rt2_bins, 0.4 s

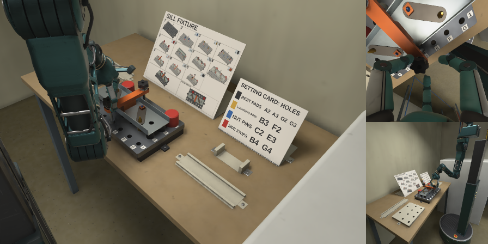R 236 293 148, 0 -1 -100, -84 -55 0, 59, tips 0 -41 153, 32 18 152, -31 18 152. Base. Camera -11 -527 776, 42 63 -66, 84 -55 1

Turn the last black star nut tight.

0 105 113 128 129 127 137 158 128 131 127 128 128 128 128 128 128 128 128 128
